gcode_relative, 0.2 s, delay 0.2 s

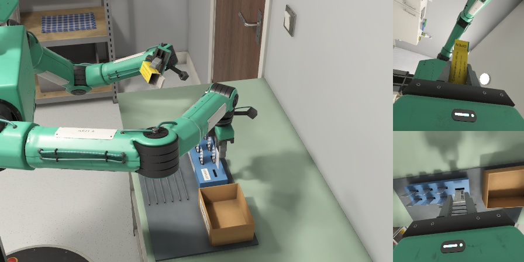R 686 -70 144, 4 8 -100, 7 -99 -8, 30. L 504 144 309, -36 -89 27, 37 13 92, 36. Base. Camera 352 -1312 1214, 16 77 -61, 98 -19 2

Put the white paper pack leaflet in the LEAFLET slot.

T1 G91 G1 X0.2 Y-0.9 Z-0.3 A0.0 B0.3 C0.1 S27.6
T2 G91 G1 X0.1 Y-0.1 Z-0.3 A0.4 B-0.6 C0.4 S31.2
